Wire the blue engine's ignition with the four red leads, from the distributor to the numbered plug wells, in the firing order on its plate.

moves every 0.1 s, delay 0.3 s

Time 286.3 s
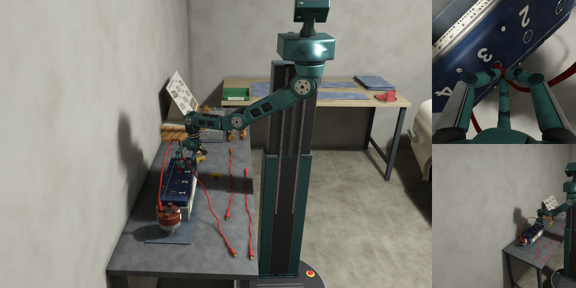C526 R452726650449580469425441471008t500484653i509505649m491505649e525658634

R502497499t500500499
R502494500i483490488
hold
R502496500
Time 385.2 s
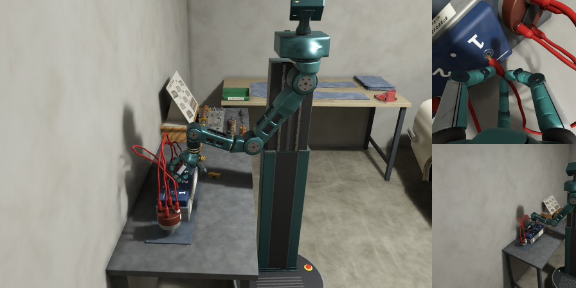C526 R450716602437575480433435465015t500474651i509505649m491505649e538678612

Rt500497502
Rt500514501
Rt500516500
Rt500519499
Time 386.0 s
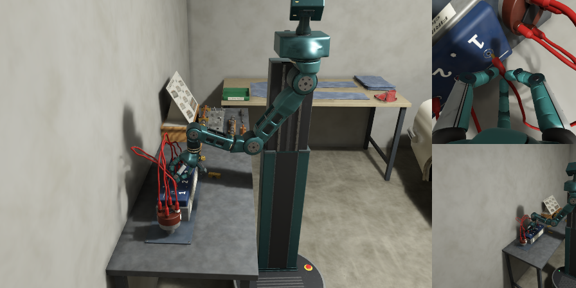C526 R450716602437575480433435465010t500482654i509505649m491505649e538678612

Rt500502494
Rt500494495
Rt500488496
Rt500485501
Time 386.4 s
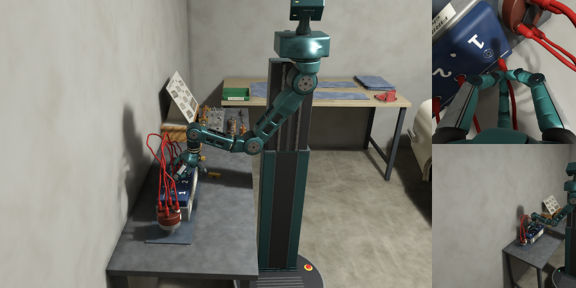C526 R450716602437575480433435465001t500492652i510506649m494504647e538678612

Rt500494505
Rt500501505
Rt500505503
hold
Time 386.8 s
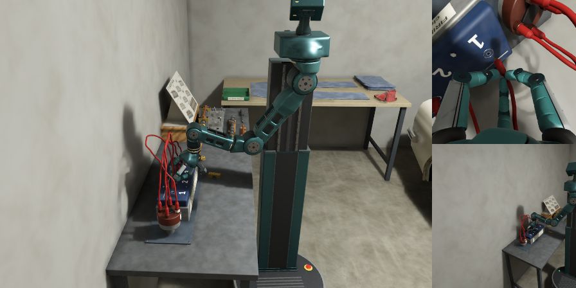C526 R450716602437575480433435465009t500480648i509505649m494504647e538678612

hold
hold
hold
R500502500503500498500
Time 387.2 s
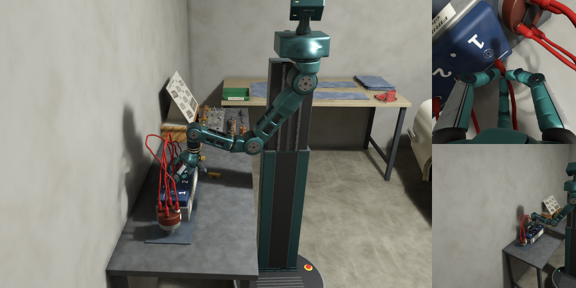C526 R450716602437575480433435465006t500484652i509505649m494504647e538678612

R499505500506500496500
R498506499507500495500
R498506499507500495500
R499506500
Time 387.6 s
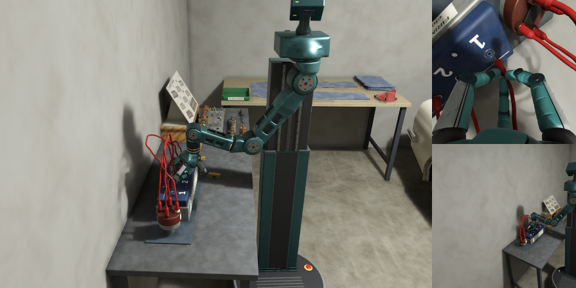C526 R450717602439577482431437464006t500484652i509505649m494504647e538678612

R500507500502500498500
R501508500
R501508500
R500510500
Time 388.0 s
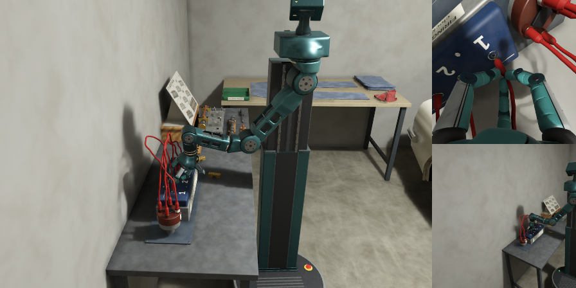C526 R449720602443581487428444459006t500484652i509505649m494504647e534675610

R500512500
R500514500i481489486
R501516500
R500517499t500501500i481489486
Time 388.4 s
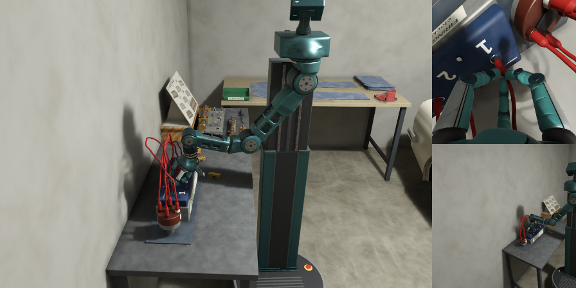C526 R449723602443582488428444459006t500484652i509505649m494504647e534675609

R501520499i481489486
R502519499t500502501i480489486m516491489
Ri480489485m517490487
R501508499t500503500
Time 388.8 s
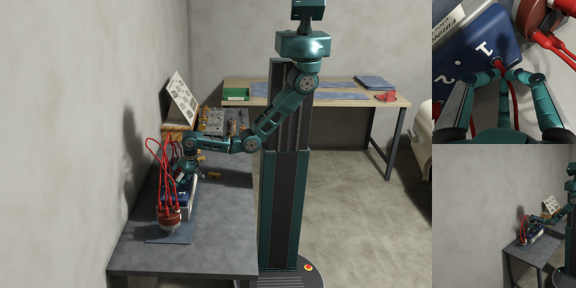C526 R449725602442580487429442460006t500484652i509505648m494504646e534675609

R501502500t500503499m518490486
R501498500
R501495500t500500498
Rt500500497
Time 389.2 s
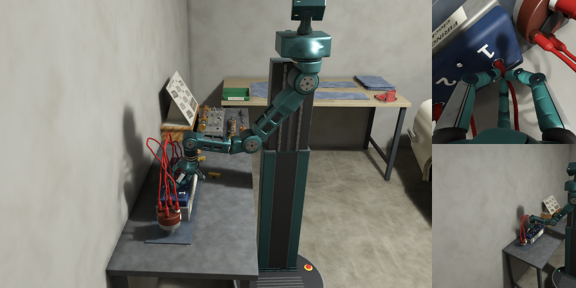C526 R449726602443581488428443460005t500484653i509505648m494504646e534675609

R501497500t500499497
Rt500499499
Rt500500502
Rt500495502i500500501m497502504
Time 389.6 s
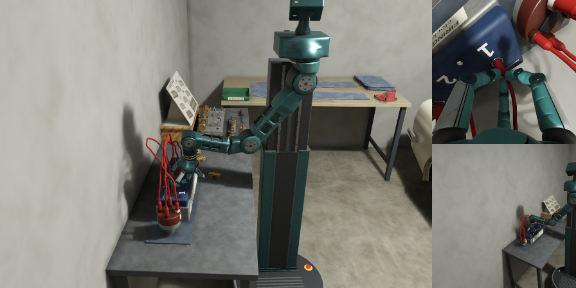C526 R449725602444582488428444459005t500484651i509505648m494504646e534675609

Ri508505504m489506506
Rm489506506
Rt500498500i505503502
hold
hold
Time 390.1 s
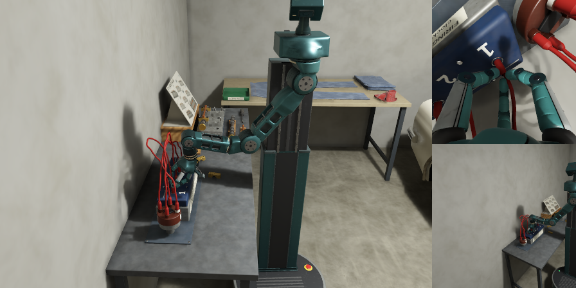C526 R449725602444582488428444459012t500480652i512507650m492505649e534675609

hold
R501500500
hold
hold
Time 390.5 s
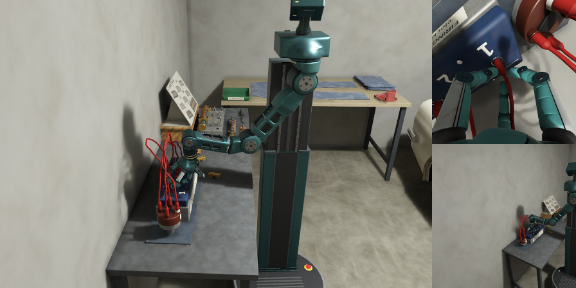C526 R449725602444582488428444459024t500478652i517510652m483510652e534675609

hold
hold
R509495503500499501500t500495500i506503500m494504500
R519490506501497503500t500489500i511506500m489506500
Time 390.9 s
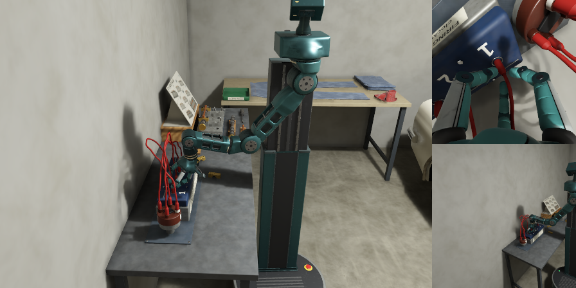C526 R450725602444582488428444459024t500478652i517510652m483510652e534675609

R526485510504493505500t500485500i515509500m485509500
R527483511506488507500t500488500
R525485513509483507500
R520488514512480506500
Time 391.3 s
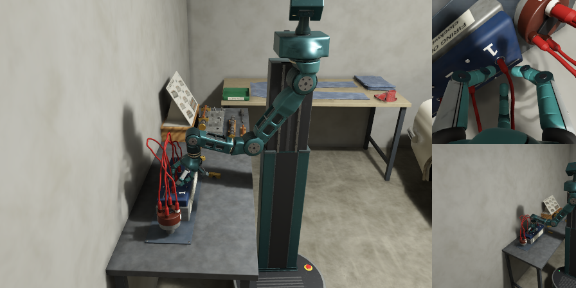C526 R454722604442581487430443456038t500471652i523513652m477514652e538678610

R515491514514478504500
R513493512514478502500
R513493511515479501500
R513493511515479501500
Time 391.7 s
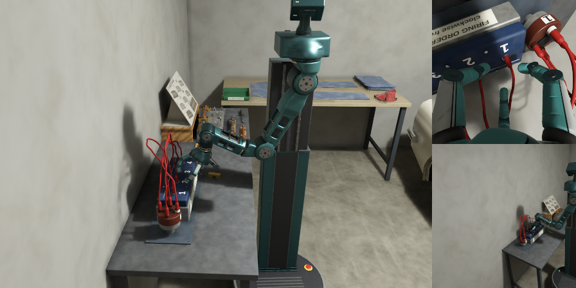C526 R464716608439577483449446433059t500462652i533519652m467519652e550685612

R513493511515478501500
R513494511516478501500
R513493510516479501500
R513493509516479500500
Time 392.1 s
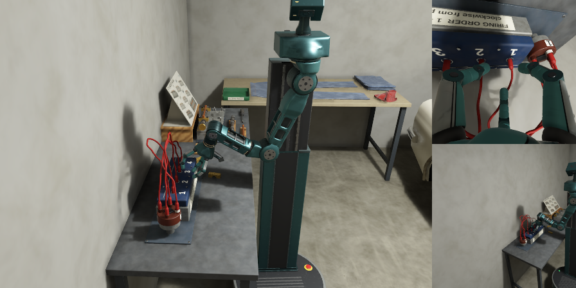C526 R469713613444581482474461412059t500462652i533519652m467519652e556688613

R513492510516479500500
R513492510516479500500
R513493509516481500500
R512493508515482500500
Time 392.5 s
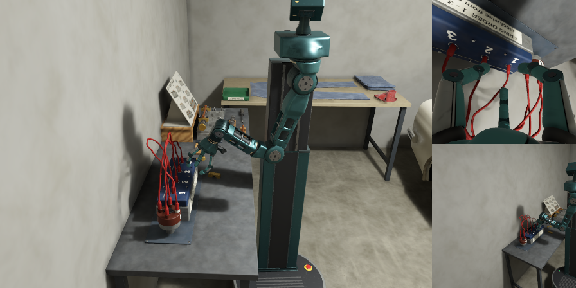C526 R476710618450585485506486401059t500462652i533519652m467519652e563690614

R510494507513484500500
R508494506511487500500
R506496504508490500500
R505497503506493500500
